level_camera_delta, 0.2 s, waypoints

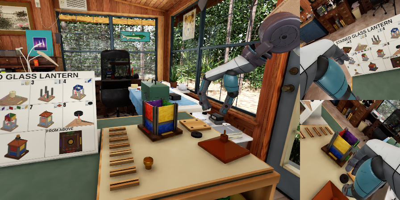R 213 154 490, -3 100 6, -67 -7 74, 34, tips 21 30 153, 33 85 155, 10 85 155. L -364 -37 259, 0 100 0, 57 0 -82, 119, tips 22 14 152, 30 -130 154, 6 -130 154. Base. Camera 311, 0 26 97, 100 0 0

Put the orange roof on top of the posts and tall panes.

R529525486497495500501t500500500i500500500m500500500 L500500500500500500500 B500500500
